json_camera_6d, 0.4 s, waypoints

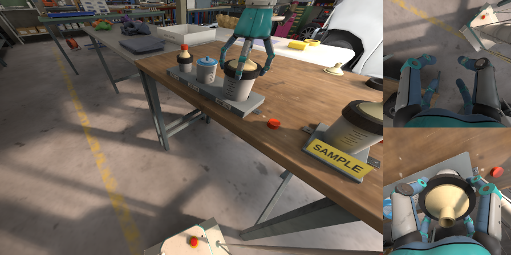R 143 -168 362, 0 69 72, -42 65 -63, 91, tips 0 -52 123, 52 0 123, 0 52 123, -52 0 123. L -453 -7 49, 0 69 72, 93 -26 25, 58, tips 0 35 123, 35 0 123, 0 -36 123, -36 0 123. Base. Head -21 46. Camera 248, 0 -69 -72
{"right": {"position": [0.143, -0.168, 0.362], "rotation": [0.905, 0.308, -0.292, -0.425, 0.655, -0.625], "gripper": 0.091, "thumb": [0.000, -0.052, 0.123], "index": [0.052, 0.000, 0.123], "middle": [0.000, 0.052, 0.123], "ring": [-0.052, 0.000, 0.123]}, "left": {"position": [-0.453, -0.007, 0.049], "rotation": [-0.358, -0.672, 0.649, 0.934, -0.260, 0.247], "gripper": 0.058, "thumb": [0.000, 0.035, 0.123], "index": [0.035, 0.000, 0.123], "middle": [0.000, -0.036, 0.123], "ring": [-0.036, 0.000, 0.123]}, "base": [0.000, 0.000, 0.000], "head": [-0.367, 0.804]}

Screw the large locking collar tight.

{"right": {"position": [0.144, -0.160, 0.369], "rotation": [0.255, 0.693, -0.674, -0.967, 0.181, -0.180], "gripper": 0.076, "thumb": [0.000, -0.015, 0.114], "index": [-0.002, 0.000, 0.103], "middle": [0.000, -0.002, 0.103], "ring": [0.002, 0.000, 0.104]}, "left": {"position": [-0.453, -0.007, 0.050], "rotation": [-0.358, -0.670, 0.650, 0.934, -0.259, 0.247], "gripper": 0.058, "thumb": [0.000, 0.035, 0.124], "index": [0.035, 0.000, 0.123], "middle": [0.000, -0.035, 0.123], "ring": [-0.036, 0.000, 0.124]}, "base": [0.000, 0.000, 0.000], "head": [-0.367, 0.803]}
